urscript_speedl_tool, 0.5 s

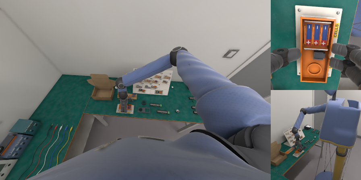R -106 879 394, -1 100 -1, -8 -1 -100, 51, tips 0 -38 165, 15 36 165, -15 36 165. Base. Head -5 55. Camera 934, 0 82 57, 100 0 0

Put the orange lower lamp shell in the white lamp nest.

speedl(in_tool([0.004, -0.001, 0.004, 0.00, 0.00, 0.00]), a=5)
rq_move(194)
set_thumb([0.000, 0.000, 0.000])
set_index([0.000, 0.000, 0.000])
set_middle([0.000, 0.000, 0.000])
set_base([0.000, 0.000, 0.002])
set_head([0.00, 0.00])
